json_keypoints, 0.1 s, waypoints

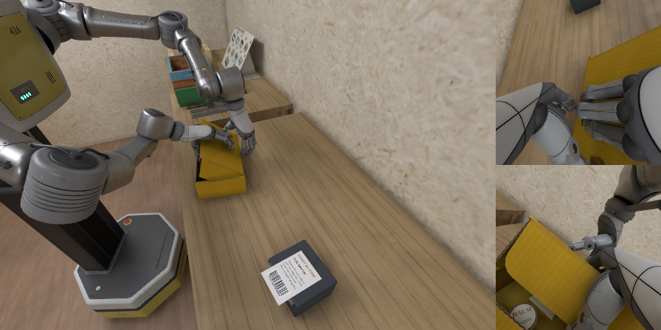R 594 15 108, 29 8 -95, 92 25 30, 103, tips 9 -7 133, 25 113 134, 6 113 135, -12 114 131. L 662 57 109, -38 30 -88, -69 54 48, 103, tips 9 10 133, 24 -106 136, 7 -112 135, -11 -113 132. Base. Camera 737 -632 614, -3 74 -67, 100 -1 -6
{"right": {"points": [559.4, 5.5, 222.7, 537.1, -0.4, 89.7, 650.8, 30.1, 126.6], "thumb": [9.3, -6.7, 132.8], "index": [24.8, 113.0, 134.4], "middle": [6.5, 112.6, 135.2], "ring": [-11.6, 113.8, 131.1]}, "left": {"points": [706.9, 20.7, 213.7, 619.0, 89.7, 138.2, 704.3, 23.5, 78.9], "thumb": [8.7, 10.3, 132.9], "index": [23.6, -105.8, 136.3], "middle": [6.7, -112.3, 135.5], "ring": [-11.1, -113.0, 131.8]}, "base": [0.0, 0.0, 0.000]}

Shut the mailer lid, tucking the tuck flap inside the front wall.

{"right": {"points": [562.2, 6.2, 221.6, 537.2, -0.4, 89.4, 650.7, 30.1, 122.9], "thumb": [9.0, -5.7, 133.6], "index": [24.8, 113.5, 135.0], "middle": [6.6, 112.7, 135.2], "ring": [-11.7, 113.0, 130.8]}, "left": {"points": [700.5, 26.0, 212.6, 617.0, 92.5, 130.9, 702.4, 24.7, 78.2], "thumb": [8.9, 10.2, 133.3], "index": [24.7, -102.0, 137.2], "middle": [6.7, -112.4, 135.5], "ring": [-11.0, -112.3, 131.8]}, "base": [-0.3, 0.4, 0.000]}
